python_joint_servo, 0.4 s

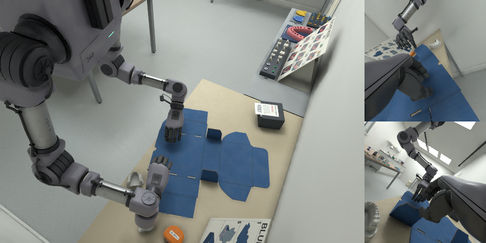R joints -8 14 93 91 -95 -96, 285 -124 89, -8 64 -77, -10 76 64, 28, tips 15 32 122, 23 76 125, 5 75 125, -13 76 122, -34 76 109. L joints -18 -6 103 48 -82 -90, 264 76 23, 3 -27 -96, -12 95 -27, 26, tips 16 -28 124, 22 -69 126, 5 -69 125, -13 -69 122, -33 -70 109. Torso joints 651. Base. Camera 479 -512 944, -16 59 -79, 96 29 3
right.servo_j([-0.136, 0.249, 1.620, 1.582, -1.661, -1.683])
right.gripper.move(0.028)
right.move_thumb(0.015, 0.032, 0.122)
right.move_index(0.023, 0.076, 0.125)
right.move_middle(0.005, 0.075, 0.125)
right.move_ring(-0.013, 0.076, 0.122)
right.move_little(-0.034, 0.076, 0.109)
left.servo_j([-0.323, -0.101, 1.806, 0.832, -1.439, -1.575])
left.gripper.move(0.026)
left.move_thumb(0.016, -0.028, 0.124)
left.move_index(0.022, -0.069, 0.126)
left.move_middle(0.005, -0.069, 0.125)
left.move_ring(-0.013, -0.069, 0.122)
left.move_little(-0.033, -0.070, 0.109)
torso.move(0.651)
base.move(0.000, 0.000, 0.000)

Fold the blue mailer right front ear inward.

right.servo_j([-0.083, 0.328, 1.466, 1.655, -1.684, -1.783])
right.gripper.move(0.044)
right.move_thumb(0.015, 0.016, 0.125)
right.move_ring(-0.013, 0.075, 0.122)
left.servo_j([-0.315, -0.092, 1.765, 0.861, -1.415, -1.605])
left.gripper.move(0.043)
left.move_thumb(0.008, -0.010, 0.125)
torso.move(0.650)
